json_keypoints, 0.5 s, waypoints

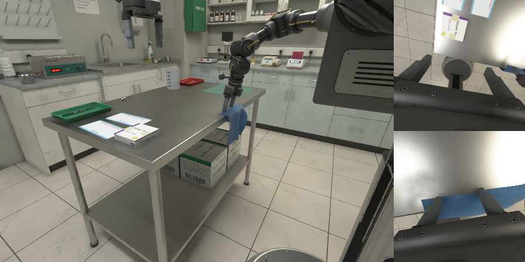R 525 -325 875, 22 1 -98, 2 -100 0, 75. L 623 111 1180, 0 0 -100, 0 -100 0, 110. Camera 111 616 1191, 49 -77 -40, -84 -54 0
{"right": {"points": [498.7, -326.1, 992.6, 523.6, -278.0, 875.5, 525.5, -373.0, 875.4]}, "left": {"points": [622.6, 110.5, 1300.3, 622.6, 45.5, 1180.3, 622.5, 175.5, 1180.3]}}

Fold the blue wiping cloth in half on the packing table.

{"right": {"points": [599.5, -327.5, 988.0, 624.2, -278.5, 871.1, 628.7, -373.4, 871.0]}, "left": {"points": [623.4, 110.1, 1299.9, 623.3, 45.1, 1179.9, 623.3, 175.1, 1179.9]}}
